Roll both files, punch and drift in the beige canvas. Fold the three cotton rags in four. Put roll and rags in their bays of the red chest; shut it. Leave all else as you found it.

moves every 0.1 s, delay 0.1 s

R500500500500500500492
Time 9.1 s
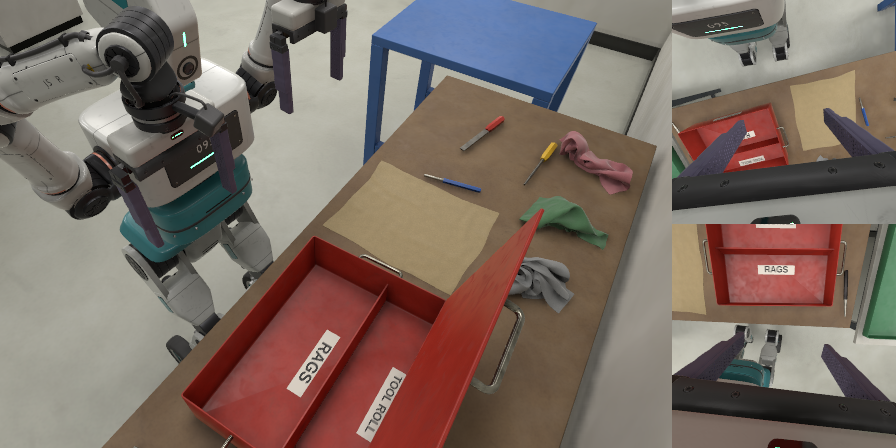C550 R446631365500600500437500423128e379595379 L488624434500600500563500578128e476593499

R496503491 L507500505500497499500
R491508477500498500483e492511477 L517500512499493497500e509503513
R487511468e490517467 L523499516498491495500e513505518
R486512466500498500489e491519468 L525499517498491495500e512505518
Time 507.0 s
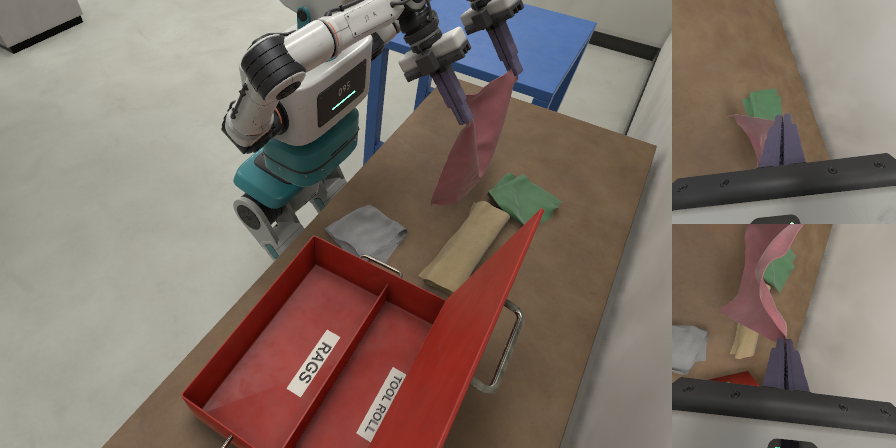C550 R567648446554577467569437465002e474603420 L605649492552577463549438439002e579624586

hold
hold
hold
hold
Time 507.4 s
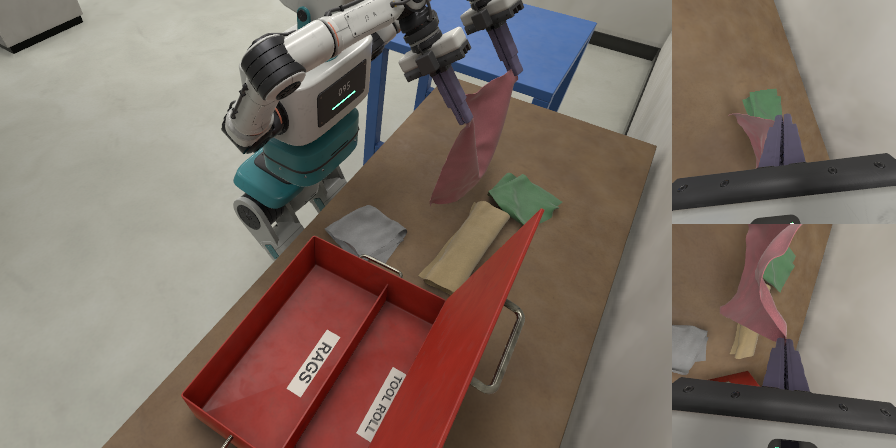C550 R567648446554577467569437465002e474603420 L605649492552577463549438439002e579624586

hold
hold
hold
hold
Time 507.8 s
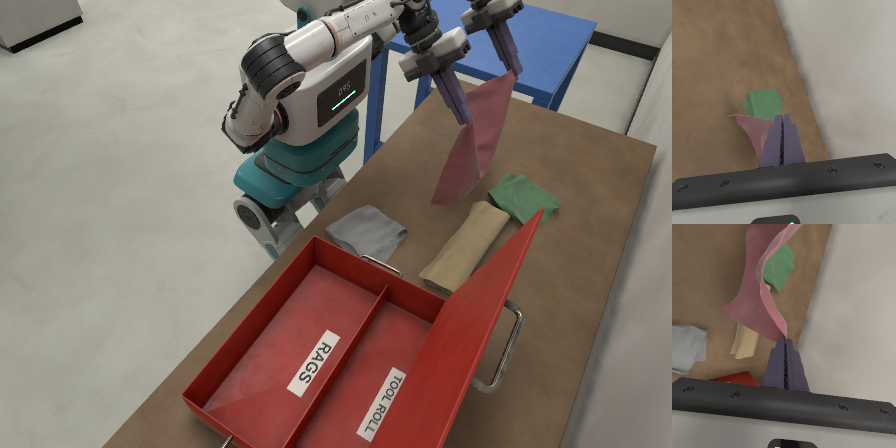C550 R567648446554577467569437465002e474603420 L605649492552577463549438439002e579624586

hold
hold
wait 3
R501501499500501500500 L501501500500499501500
R501502498 L503502500
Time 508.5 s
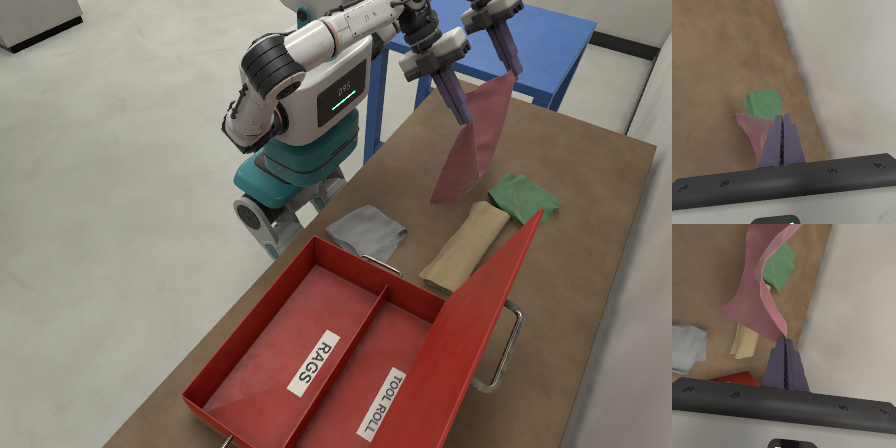C550 R567648446554577467569437465002e474603420 L605649492552577464549438439002e579624586

R502504496501502501500 L505504500501499502500
R502505494501503502500 L506504500501498503500
R502506492501504503500e504500504 L507505499501497503500e500497497
R502506491501505503500 L508507499501497503500
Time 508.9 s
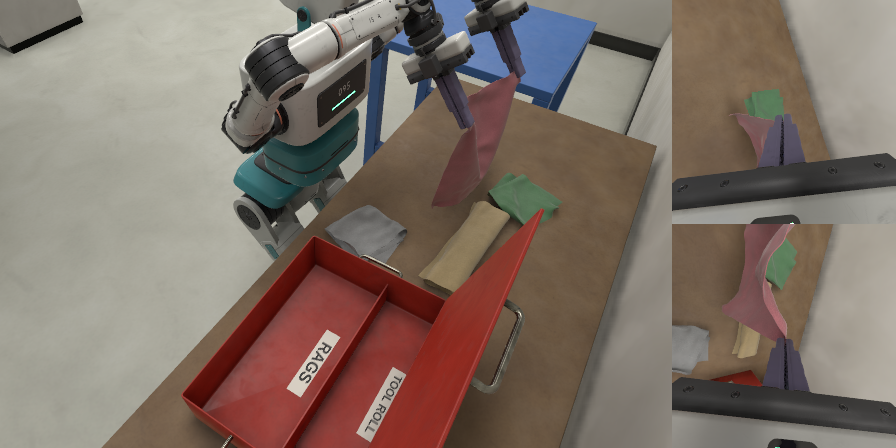C550 R568650444551579466569439462002e475604421 L607650492550579466553440440002e580624585

R502506492501505503500 L509506499501497503500
R503507492502505503500 L509506499500497503500
R503506492502504502500 L508506499500497503500
R502505493501503502500 L507505500501497502500
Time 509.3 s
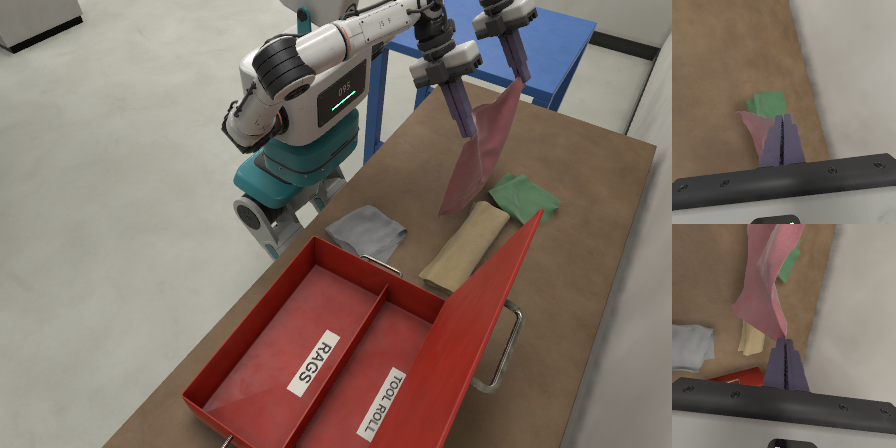C550 R569652440545582464569443456002e478604422 L611653491548582469558443441002e581624583

R501503495500502502500 L504504500501498502500
R501502497500502501500 L503502499
L502501500
R500501499
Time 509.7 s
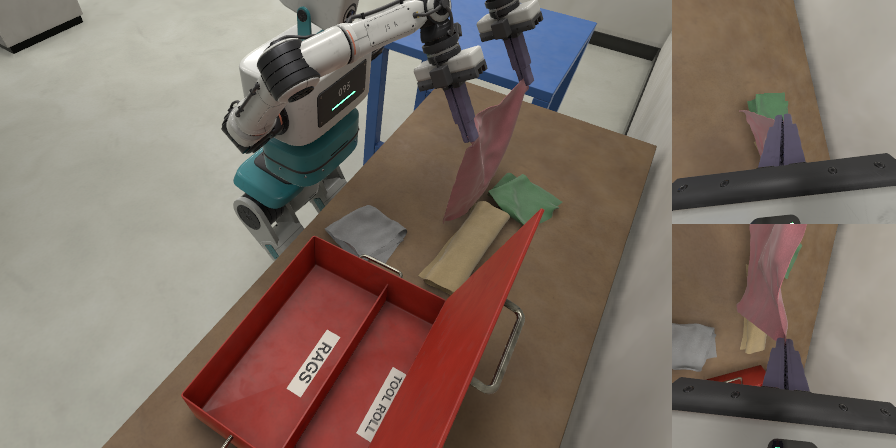C550 R570654438541584463569445453002e479605422 L613654491547583471561446442002e581624581

hold
R500500500
hold
hold
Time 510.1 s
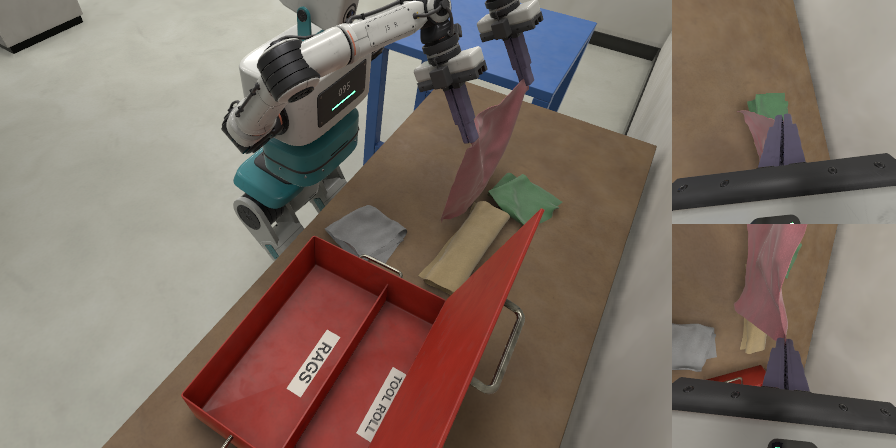C550 R570654438541583463569445452002e479605422 L613654491547583471561445442002e581625581

hold
hold
hold
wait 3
R498502501501500500500 L498502502500500501500
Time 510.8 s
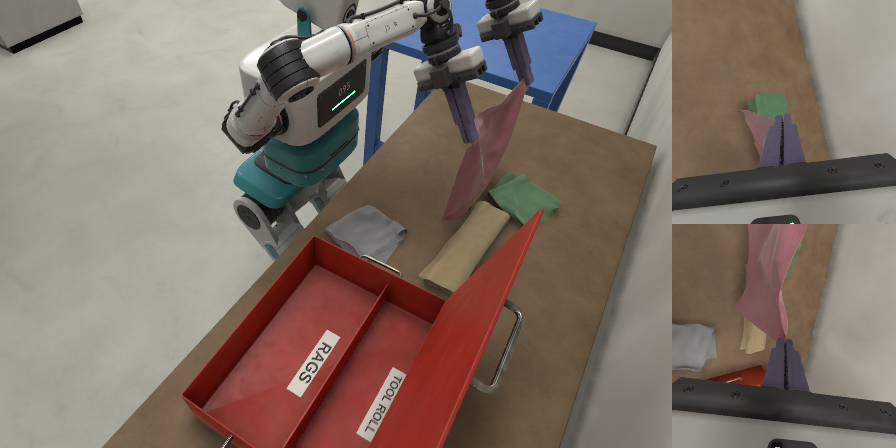C550 R570654438541583463569445453002e479605422 L613654491547583471561445442002e581625581

R496504503502500500500 L497504505500500502500
R494506505502500500500 L496506506
R494507505 L496508506500500502500
R495510505502500501500 L495510507500500502500
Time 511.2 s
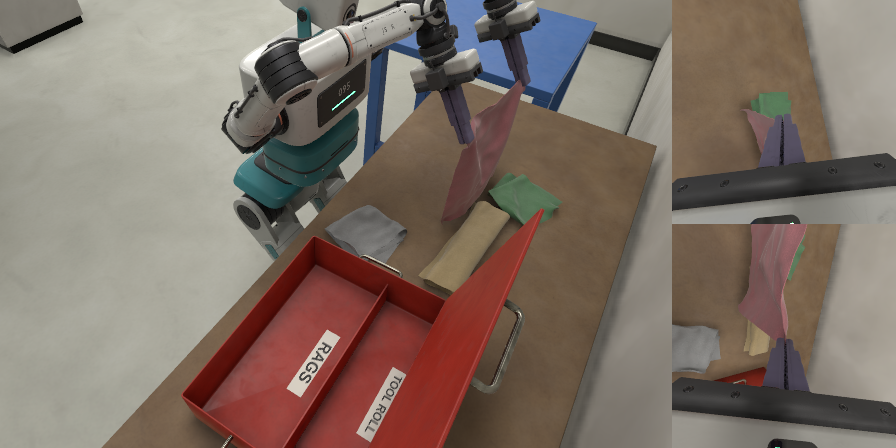C550 R568656439541584465569446451002e479606421 L612656493545584470562446442002e581626583

R495513506 L495513507501500502500
R494515506502500502500 L495515506501500502500
R493514506e499500500 L494515506501500503500
R492512507502500502500e498499500 L492512507502500503500
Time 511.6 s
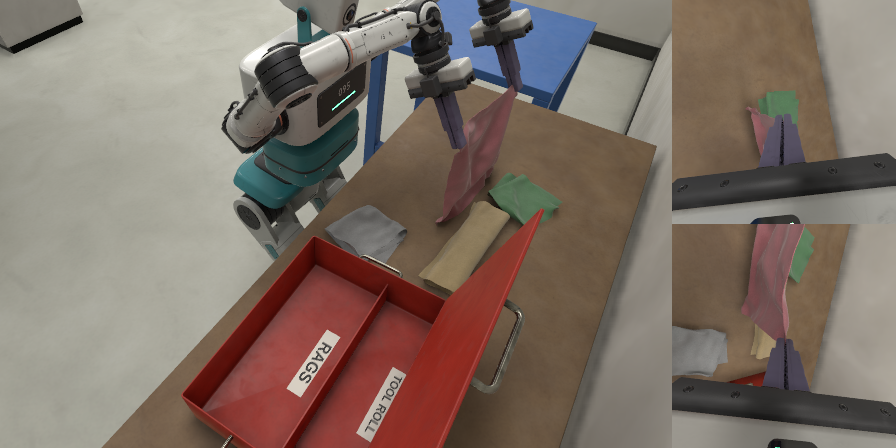C550 R565662442539586467570449450002e479607419 L609662496543586471563449442002e582629586

R490509508502500503500 L490509509502500503500
R487507509502500503500 L488507510502500503500
R486506510502500502500 L486506510502499503500e497500507
R486506511502500502500 L485506510502499503500e496499507
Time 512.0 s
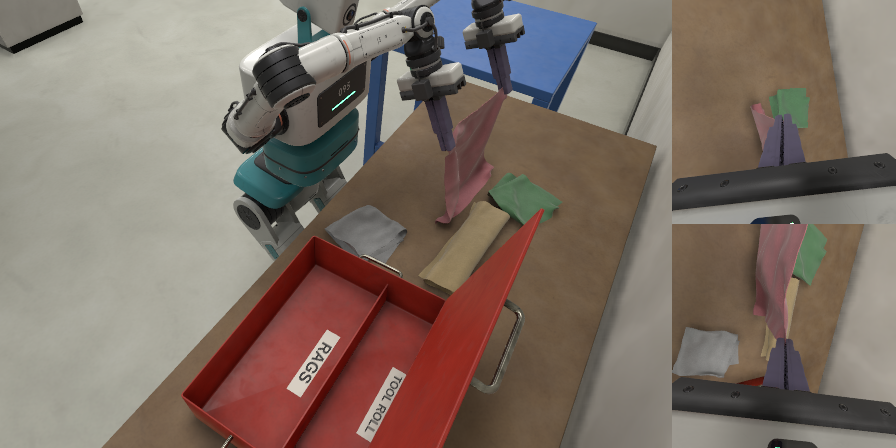C550 R560666446537588470572453449002e478606419 L605666500539588473565453440002e582631589

R485507511502500503500 L485507511502500503500
R484509511503500503500 L485510511502500503500
R484511512503501504500 L484511511503500504500
R483513512503501504500e499499500 L482512512503500504500
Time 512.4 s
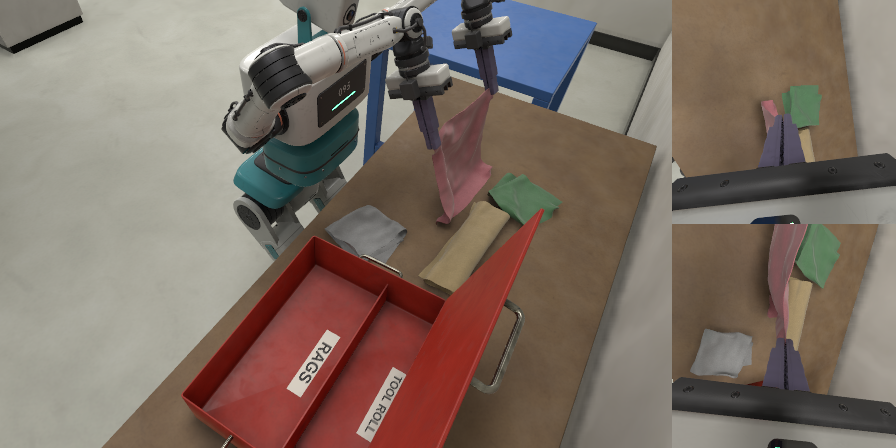C550 R555669450534590472573456448002e476606418 L599669504536590475567456440002e581632592

R483514512503500504500e497499499 L482513512503500504500
R482514512503500504500 L482514512503500504500
R482514511503500504500 L483514511503500505500
R483515511504500505500 L483515512503500505500
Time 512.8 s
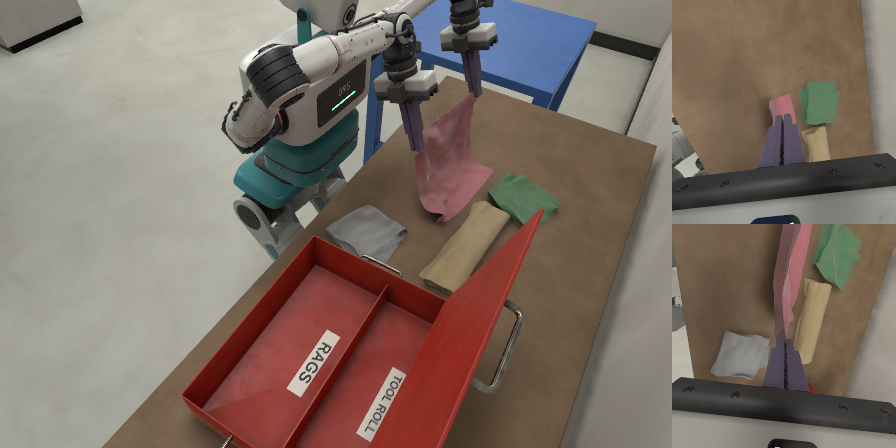C550 R546676456528593476576463446002e476606418 L590676510530593480569464438002e580634595

R484515511504500505500 L484515511503500505500
R484515511504500505500 L484516511504500506500
R484516511504500505500e502502498 L484516511504500506500
R484516511504500505500e502502498 L484516511504500505500
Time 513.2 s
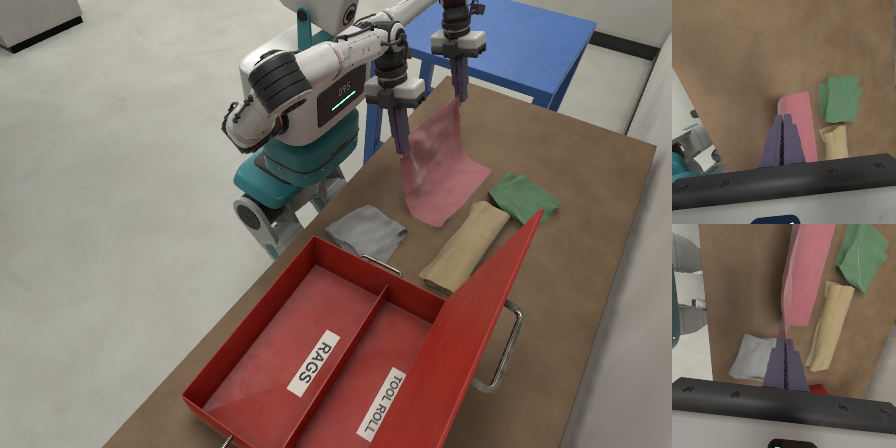C550 R539682461521596482578472444002e476608416 L583683515523596484572473436002e580636597

R485516511504500505500e503504497 L485516511503500505500
R485517511505500505500e504505496 L485517510503500506500
R485517510504500505500 L485518510504500506500
R486517510504500505500 L486518510504500505500
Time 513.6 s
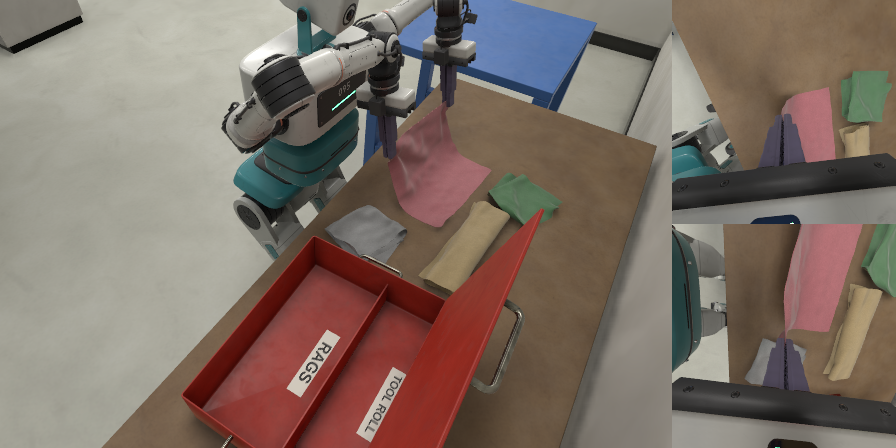C550 R532690466514598488580481443002e478609415 L576690520515598489574481435002e580639599

R486517510504500505500 L486517509503500505500
R488515508504500505500 L488514508503500506500e499503503
R491512507504500505500 L491511507503500505500
R495507504 L495506504502500503500
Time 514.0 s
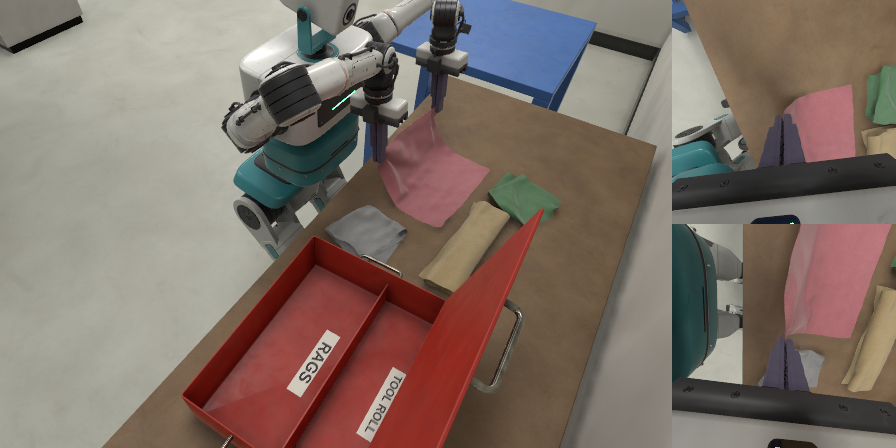C550 R526697470507600494581490442002e480612414 L570697524507600494575490434002e580641600

R498502501
hold
L500500500
hold
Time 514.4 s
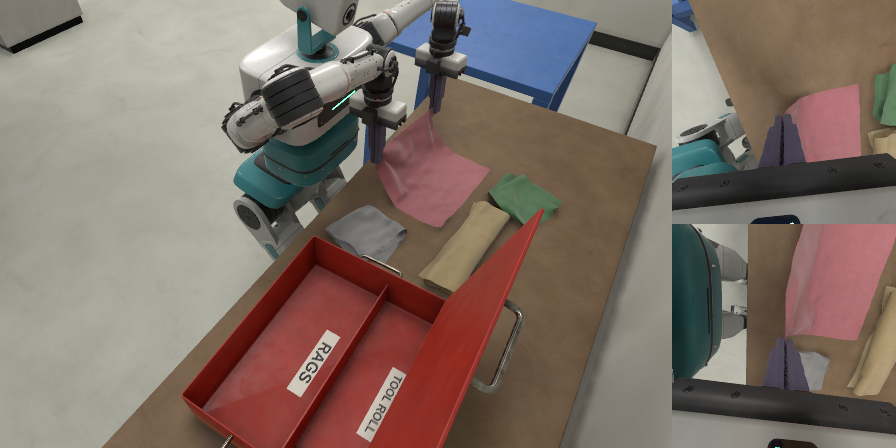C550 R525698470506600495581492442002e481613413 L569698524506600495575492434002e580642600

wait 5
R508501494501501501500 L506501495501499501500
R516502489502501502500 L513502490502497502500
R522503485503501503500e506510494 L518502487502497503500
R524502484502501502500 L520502486501497502500
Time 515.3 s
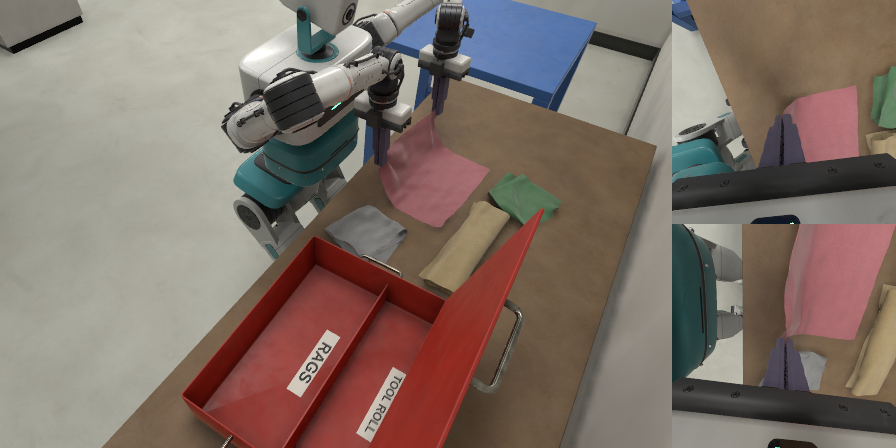C550 R529698468504600496580494441002e482615412 L572699522504600497576495436002e582641598

R524502483501501502500 L521503485501497502500
R525503482502501502500 L521503484501497502500
R525505483503501503500 L522504483502498503500e507494480
R523505483503500504500 L523505483503499504500e508493476
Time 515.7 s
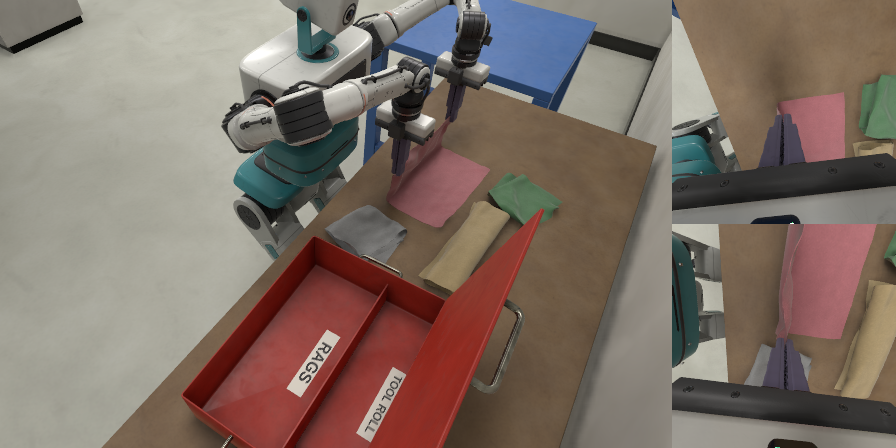C550 R540699460500600499580500439002e486620409 L581700516500600499579499439002e585639591

R522506484504500505500 L522506484504500505500e509496474
R521508484504500505500 L521508485504500505500e509500474
R518510486503500505500 L518510486504500505500e508502476
R515511489503500504500 L516511488503500504500e507503478
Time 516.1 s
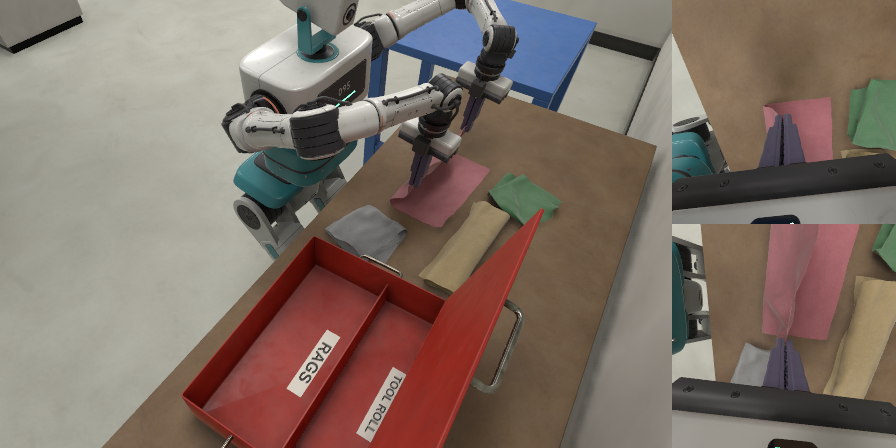C550 R550702453492600506579510440002e492627409 L591703508492600505579509440002e589638579

R514512490503500504500 L514512490503500504500e506503480
R513513490504500505500 L512513490503500504500
R512515491504500505500 L511514491503500504500
R510516492503500504500 L511516492504499504500
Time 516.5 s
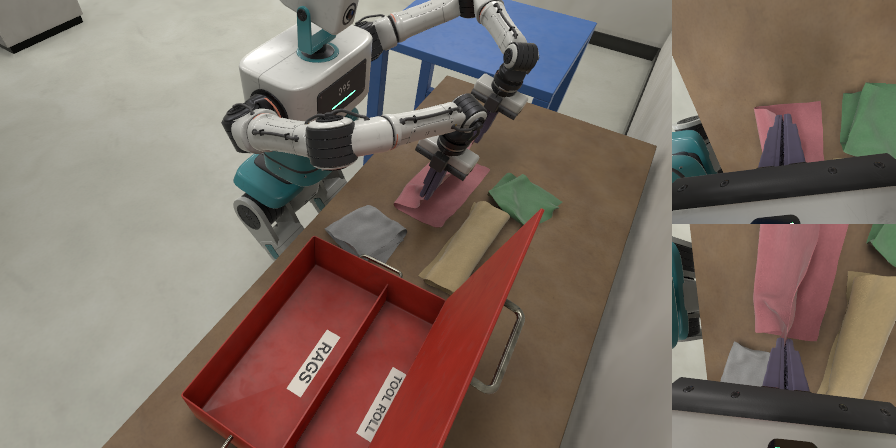C550 R556707448485598511578519441002e498634409 L597708503485598511578518441002e592639569

R510517493503501503500 L510518493503499504500
R510519493503500503500 L509520493502500504500
R509522493502500504500e512516507 L509521493502500503500
R508522494502500504500e512515508 L509522493503500503500
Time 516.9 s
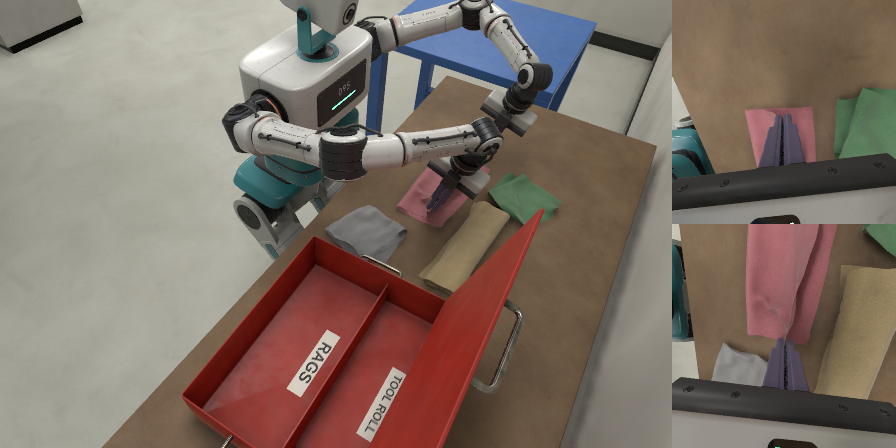C550 R560715445479596516577527442002e504642411 L602716500478596515577526442002e594644561

R507519495503500503500 L507519494503500503500
R505516496502500503500 L505515496502500503500
R503509498501500502500 L503508498501500502500
L501503500
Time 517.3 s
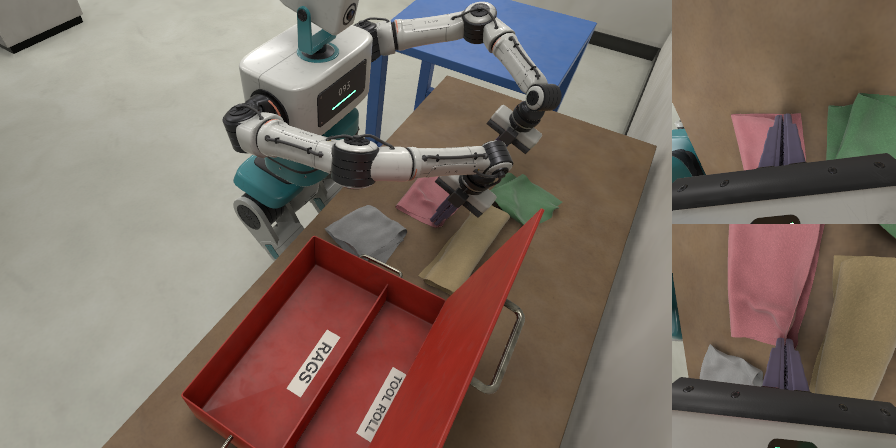C550 R563724442473594520575533443002e509649414 L605724497473594519576533443002e595649553

hold
hold
L500500500
R500500500500500500510 L500500500500500500510
R500500500500500500507 L500500500500500500507
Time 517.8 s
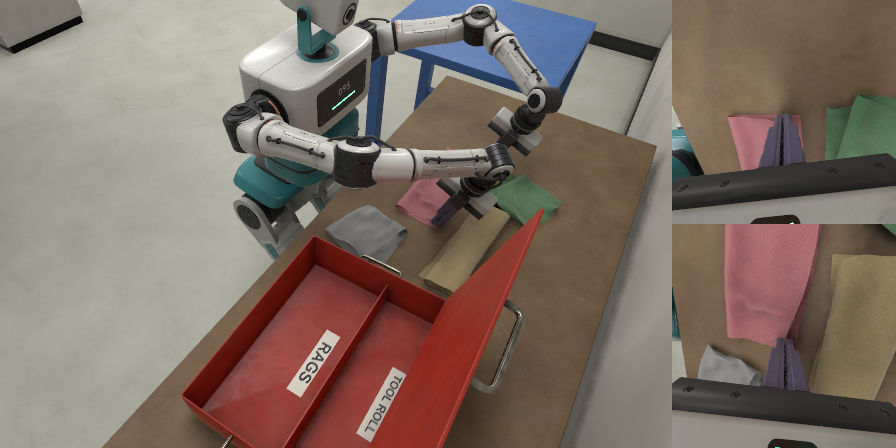C550 R564724442473594520575534443002e509650414 L605725497473594520575533443002e595649553

hold
hold
hold
hold
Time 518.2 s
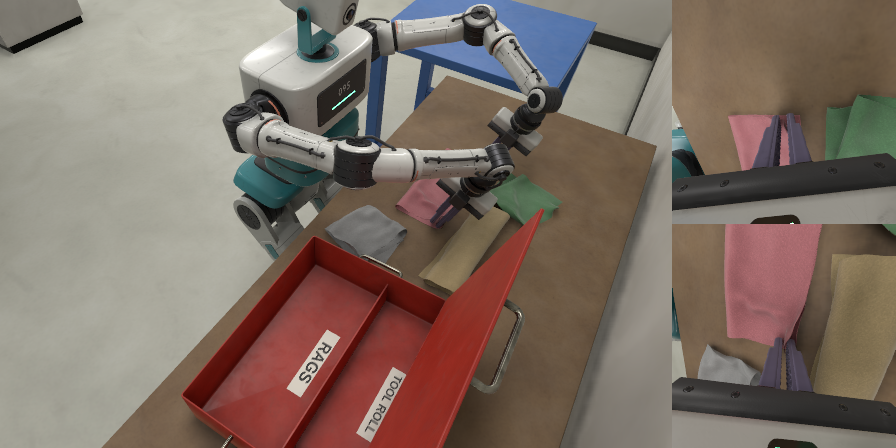C550 R564724442473594520575533443008e509650414 L605725497473594519575533443008e595649553

R500500500500500500507 L500500500500500500507
hold
hold
hold
hold
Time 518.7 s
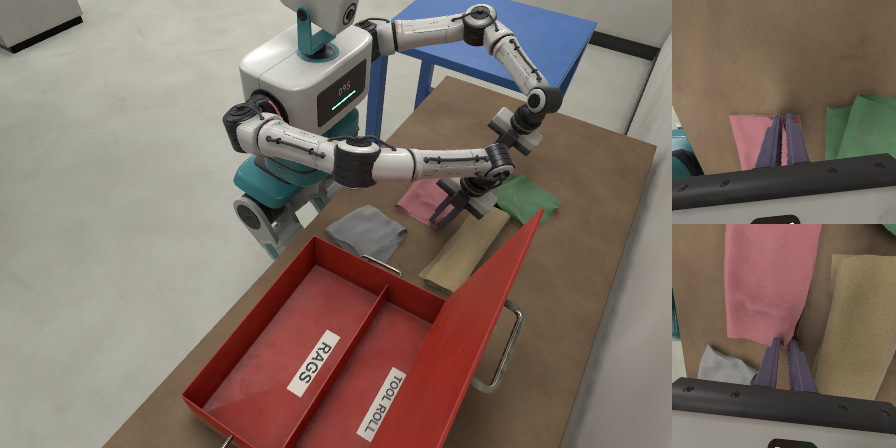C550 R564724442473594520575534443015e509650414 L605725497473594519575533443012e595649553

hold
R500500500500500500507 L500500500500500500507
hold
R500499500 L500499500
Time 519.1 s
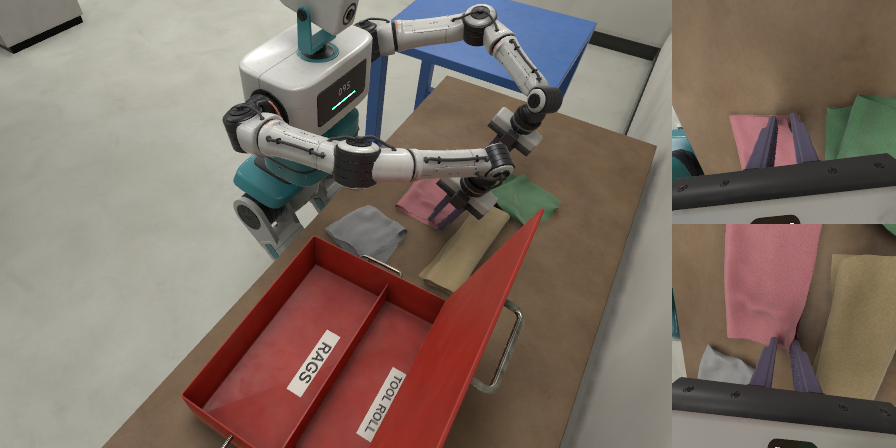C550 R564724442473594520575534443022e509650414 L605725497473594519575533443022e595649553

R503494498 L503494498
R505488496 L505489496
R506485495 L506485495e498493491
R506483496500501500503 L506483495500501500503e497491491
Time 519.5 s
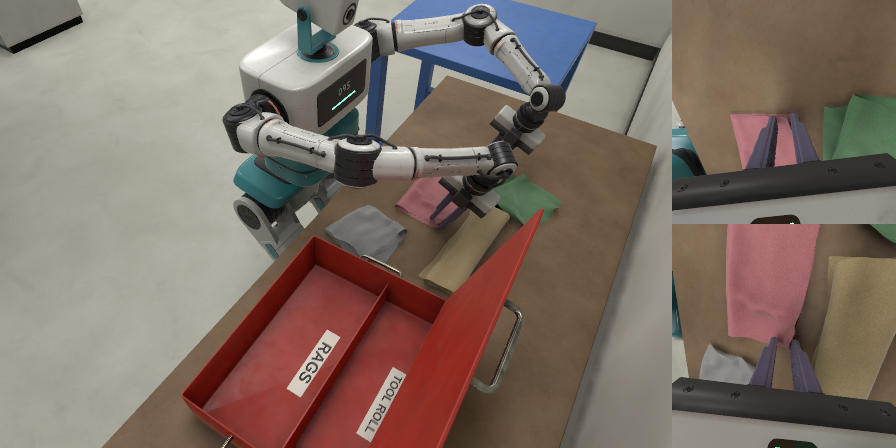C550 R565722441473594520575534443022e510649415 L607722497473594520575533444022e595649552

R504485500498507499500 L503484496498507499500e497490497
R501488504495513497506 L500488496495514498506
R497490509494516497500 L497490495494517498500
R496490514494516497503e488480495 L495490493495517498503
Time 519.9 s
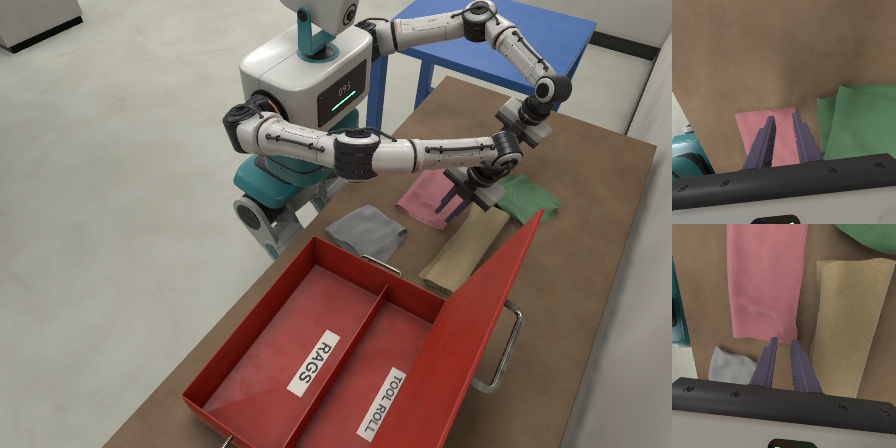C550 R567715441477595519569530434028e508645415 L608716495476595519569530434028e594645550

R495491518494516497500e489478498 L493491491495516498500
R493491520494516497500e490479500 L491491490494516499503
R493491521495516497500e491480502 L490492489494516499500
R492492522495516497505e492480505 L490492489494517498500
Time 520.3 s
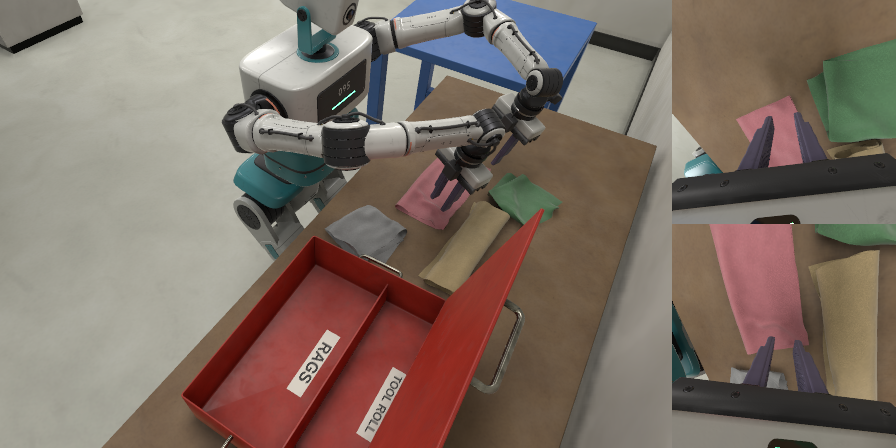C550 R564711449486598514552519417031e504636414 L605712491483597516551522417034e593642552

R492493523495516497500 L490492488494517498500
R492493523494516497503 L490493488494516499505
R493493520494516497500 L491495489495516499500
R493495518495516497503 L491495490494516498503
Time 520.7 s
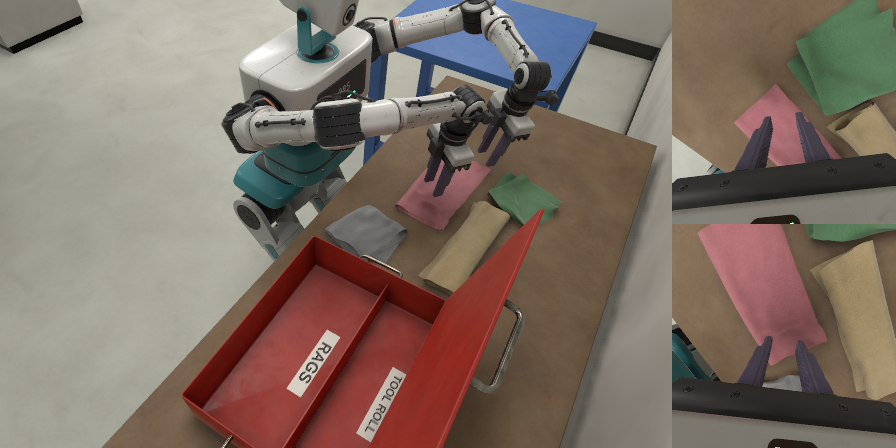C550 R561708459494600508530509405039e501627417 L600708486489599510528513405039e593641552

R494496514495516497500 L492495491494516498500
R496496511495515498500e497483516 L495496494495515499500
R498498506497509499500 L498498497497509500500
L499500499499503500500
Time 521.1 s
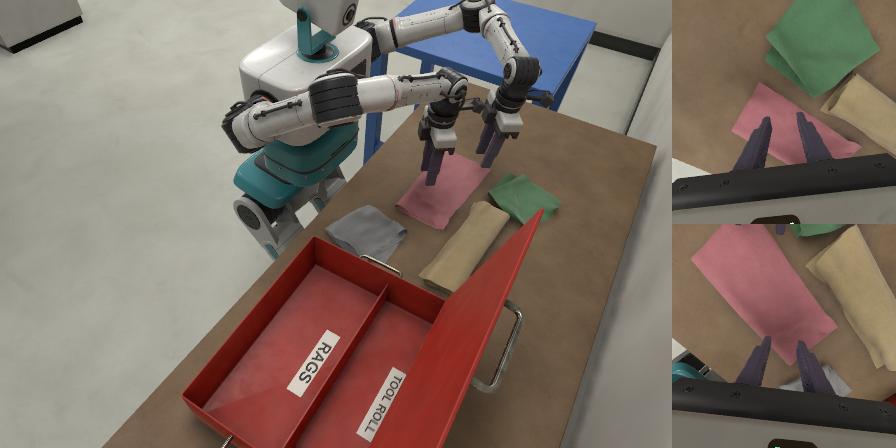C550 R558706465499600500506500400042e499619424 L597706482494600504504505400042e593641553

R500500500
R500499500501500500500
R500500500501501500500 L500500499500501500500
R497502499500505500500 L496501493500505499500e498496494
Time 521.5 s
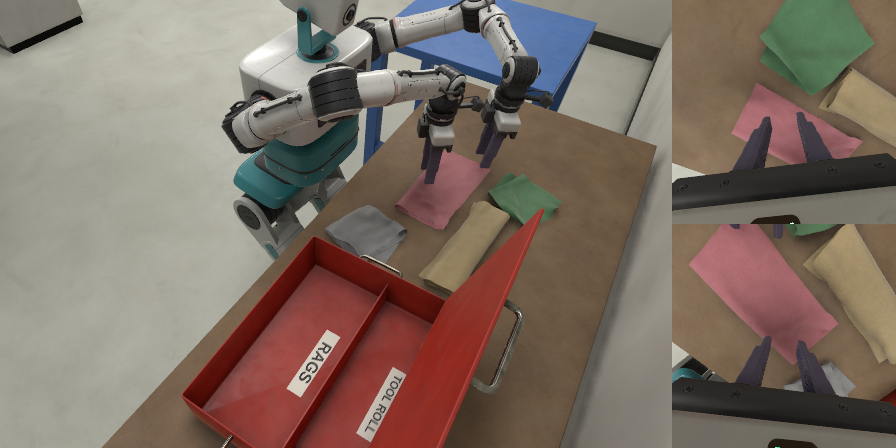C550 R558706466500600499504499400042e499618425 L597706482494600504501504400042e593641554

R493504498500510500500 L491502486499509499503
R489504498501512499500 L487502481499511499500
R488504498501512499503 L486502478499511498500
R488505497501512500500 L484503477499511498500
